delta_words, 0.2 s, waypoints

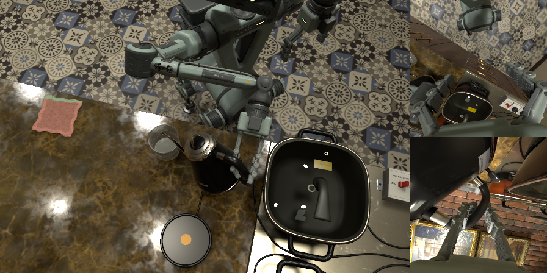R 104 802 238, -22 32 -92, 97 -1 -24, 30. L 278 720 582, 0 100 0, 86 0 51, 116. Camera 1895, 0 92 40, 100 0 0

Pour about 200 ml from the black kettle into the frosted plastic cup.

R up 5 away 1 tipaway 1 tipleft 2 close 29 L away 1 tipaway 0
